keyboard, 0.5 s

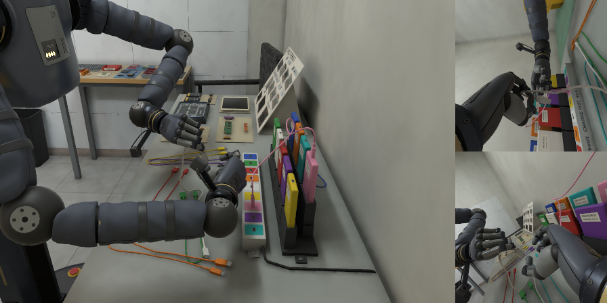R -33 394 747, -49 25 84, 78 -31 54, 17, tips 17 24 106, 17 69 108, 6 43 74, -10 40 66, -21 39 59. L -50 373 783, 91 39 -9, -8 40 91, 0, tips 17 -41 106, 20 -50 108, 7 -46 62, -10 -43 56, -22 -42 51. Base. Camera 1265, 0 44 90, 100 -1 0

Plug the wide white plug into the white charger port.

R> a5 f2 w9 i1 e2 j1 x8 thumb 0 7 -2 index 1 -7 -2 middle 0 0 -2 ring 1 0 -2 little 0 0 -1 L> f1
